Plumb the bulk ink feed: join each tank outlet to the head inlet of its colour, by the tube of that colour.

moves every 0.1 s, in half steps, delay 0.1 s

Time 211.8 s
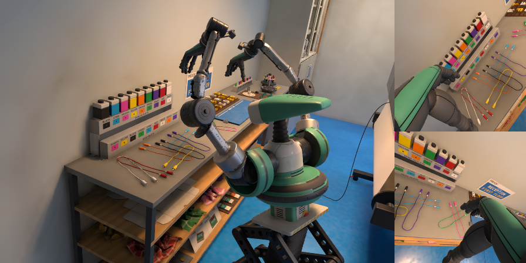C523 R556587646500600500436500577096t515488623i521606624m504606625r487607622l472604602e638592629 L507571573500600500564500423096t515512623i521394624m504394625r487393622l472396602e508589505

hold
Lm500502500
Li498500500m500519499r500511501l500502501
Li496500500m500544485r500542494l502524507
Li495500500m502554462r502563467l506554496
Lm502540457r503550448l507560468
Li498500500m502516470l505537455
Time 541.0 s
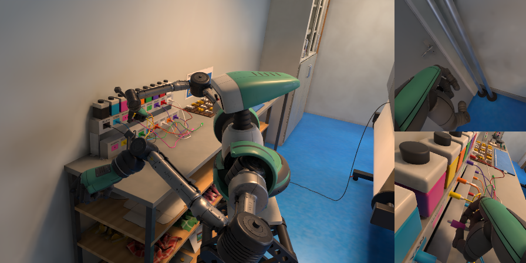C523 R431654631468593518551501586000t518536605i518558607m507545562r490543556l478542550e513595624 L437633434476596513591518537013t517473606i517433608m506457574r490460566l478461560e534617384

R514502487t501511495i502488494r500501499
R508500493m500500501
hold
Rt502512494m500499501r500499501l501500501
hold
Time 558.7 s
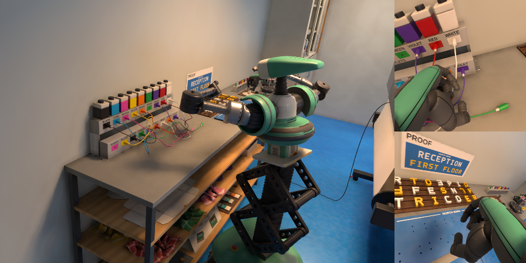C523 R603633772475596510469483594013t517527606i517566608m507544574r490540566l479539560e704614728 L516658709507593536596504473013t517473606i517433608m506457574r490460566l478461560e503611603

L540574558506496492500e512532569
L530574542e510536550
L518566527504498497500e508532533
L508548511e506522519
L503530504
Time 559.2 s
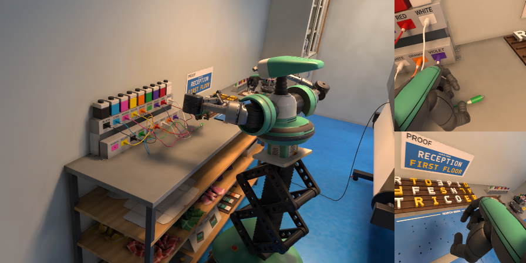C523 R603633772475596510469483594013t517527606i517566608m507544574r490540566l479539560e704614728 L524676721510591540597500475013t517473606i517433608m506457574r490460566l478461560e505619619

L502512501
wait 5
L498498499
hold
hold
hold
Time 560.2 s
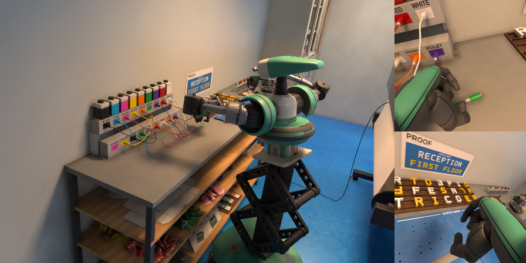C523 R603633772475596510469483594013t517527606i517566608m507544574r490540566l479539560e704614728 L524679721510591540597500475013t517473606i517433608m506457574r490460566l478461560e506621620

L503506508500502500500t500499500i500501500
L504516518t500496499i500503499m500500499r500500499l500500499
L505528525500502500500t500499500i500501500m500500501r499500500l501500500
L505536525498504499500t500497499i500503499m500500499r500500499l501500499
L503536517t500500501i500500501m500500501r500500501l501500500
L502530510t500499500i500502500m500499500r500499500
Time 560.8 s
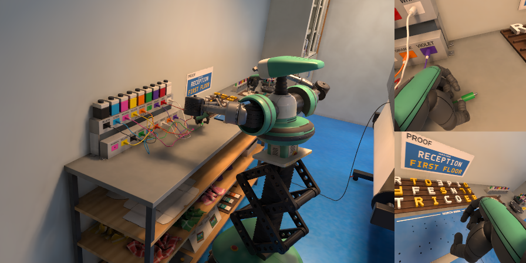C523 R603633772475596510469483594013t517527606i517566608m507544574r490540566l479539560e704614728 L525684726511591539596500473009t517470606i518435607m506457574r490460565l479461559e507624624

L500520504i500501501m500500501r500500501l500500501
L502512501i500502499
L502506501t501496498i501504498m500500498r500500498l500500498
L500502500t501500500i500501500m499500500r500500499l500500499
Lt500498500i500503500m500500499r500500499l500500499e501494503
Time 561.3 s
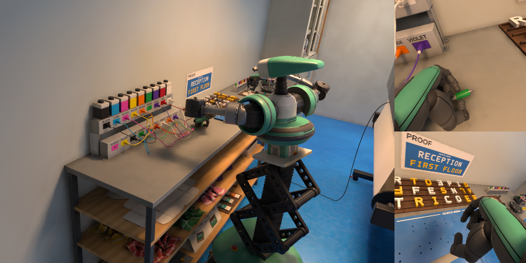C523 R603633772475596510469483594013t517527606i517566608m507544574r490540566l479539560e704614728 L525689727512591539596500473006t517468605i518438607m506457574r490460566l479461559e508626626

Lt500496499i500504499m500500497r500500497l500500497
Lt500498500i500502500
Lt500498500i500502500m500500497r500500497
L500498500t500498500m500500497r500500497l501499498
Li500502499m500500497l501499498
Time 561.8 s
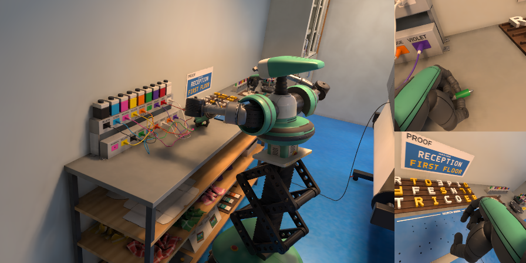C523 R603633772475596510469483594013t517527606i517566608m507544574r490540566l479539560e704614728 L525690727511591539596500473003t518466606i518440607m506457570r490460562l478461556e508626626

Lt500497499i500503499m500500497r500499498
Lm500499498l500499498
Lm500499498r500499499
Lt500497499r499499499
L500498500t501495498i501505498
L500484500t501490495i502510495
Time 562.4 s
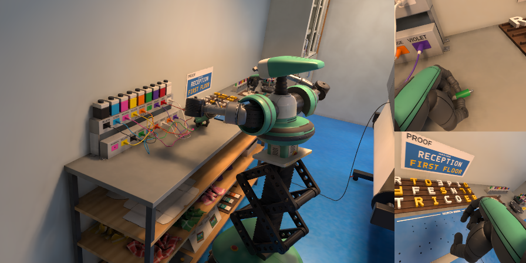C523 R603633772475596510469483594013t517527606i517566608m507544574r490540566l479539560e704614728 L525689727512591539596500473002t518466606i518441607m506456565r490459559l479459553e508626626

L500464500t502484491i503515491r500499499
L501434498500498500500t502483490i503515491m500500499l500500499
L502408496500494500500t502482490i503516491r500499498e497456496
L504390497500484500500t503481489i503517489m500499498e502446505
L505386496499474502500t503479488i504519488l500499499e511446519
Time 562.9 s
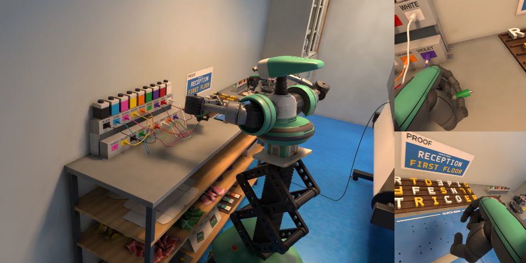C523 R603633772475596510469483594013t517527606i517566608m507544574r490540566l479539560e704614728 L525677727511591540597500475001t517464605i519442607m506456564r490458557l478459552e508620625

L509386491499470502500t504477485i505521485e515450523
L515390483500468500500t504475482i505523483e516454522
L525426456498468499500t504474481i506524481e511464510
L531462430498468499500e502480496
L516480407498466499500e490488475
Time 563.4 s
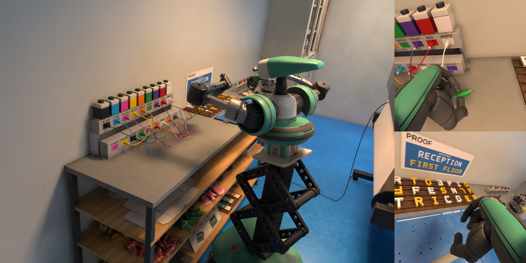C523 R603633772475596510469483594013t517527606i517566608m507544574r490540566l479539560e704614728 L529650722500591541600500500000t518463606i519442607m506455563r490457556l478458551e510608629

L495486394498466499500e485476454
L476478393498468499500e487454437
L464474394497468501500e493438425
L453474398498466499500e500434417
L445480400496466498500e504442412
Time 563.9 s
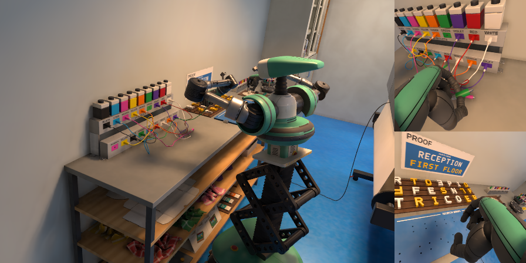C523 R603633772475596510469483594013t517527606i517566608m507544574r490540566l479539560e704614728 L526644696488591539596500529000t518463606i518441607m506455563r490457556l478458551e508598616

L439482404496466498500e510450411
L435488406498466499500e507472412
L428492412498466499500e501500415
L425494414498468499500e498520420
L417496420496468498500e497530427
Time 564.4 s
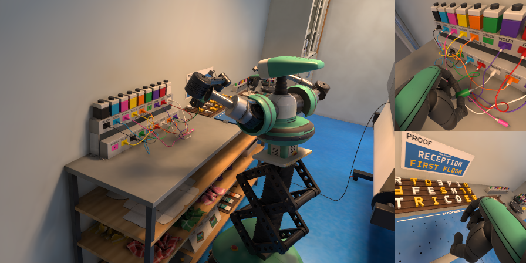C523 R603633772475596510469483594013t517527606i517566608m507544574r490540566l479539560e704614728 L510639671478591534583499556000t518463606i518441607m506455563r490457556l478458551e509589592

L413496429498466499500e499532441
L403502453497466501500e498524470
L397508481497466501500e495512502
L401514523497466501500e492494552
L409520559499468502500e490486589
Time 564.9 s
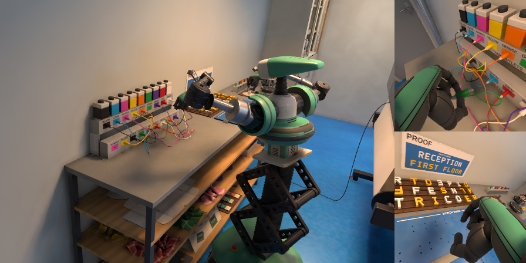C523 R603633772475596510469483594013t517527606i517566608m507544574r490540566l479539560e704614728 L486639656471592525563499577000t518463606i518441607m506455563r490457556l478458551e508596580

L420528578499476502500e493492602
L427538577501482503500e497504599
L438546560e498516580
L450546542e497522555
L465538525e499514533
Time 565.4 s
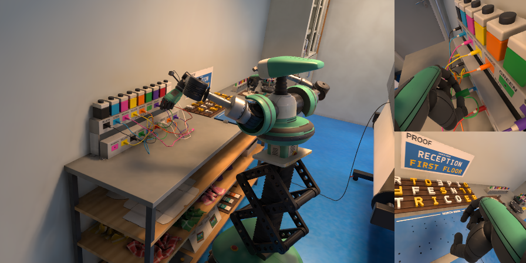C523 R603633772475596510469483594013t517527606i517566608m507544574r490540566l479539560e704614728 L465647673466592518546500589000t518463606i518441607m506455563r490457556l478458551e506595604

L479526514e500508518
hold
L499506502500500500500
hold
hold
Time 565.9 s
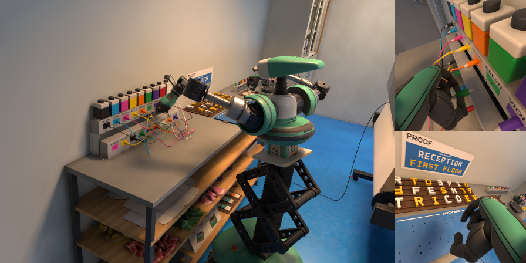C523 R603633772475596510469483594013t517527606i517566608m507544574r490540566l479539560e704614728 L460653676466592518546500589000t518463606i518441607m506455563r490457556l478458551e506598608

L485498508498502499500
L471496517497502496500
L468498519
L471500517
L478500513
